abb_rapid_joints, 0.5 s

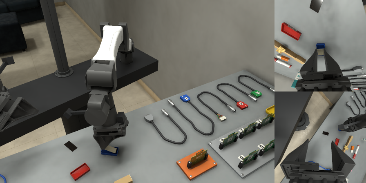R joints -16 -12 123 70 60 51, 270 -242 163, 13 49 -86, 90 31 30, 75. L joints 45 62 38 71 101 88, 438 -91 34, 25 2 -97, -67 72 -15, 22. Camera 869 -305 620, -60 51 -61, 64 77 0
T_ROB_R: MoveAbsJ [-16.4,-11.6,122.7,70.1,59.8,50.6], vmax, fine, tool0;
T_ROB_R: g_MoveTo 75.0;
T_ROB_L: MoveAbsJ [44.8,62.2,37.6,70.9,100.8,87.7], vmax, fine, tool0;
T_ROB_L: g_MoveTo 21.5;

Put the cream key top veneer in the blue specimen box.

T_ROB_L: MoveAbsJ [44.2,62.7,37.6,70.2,100.8,87.2], vmax, fine, tool0;
T_ROB_L: g_MoveTo 20.6;
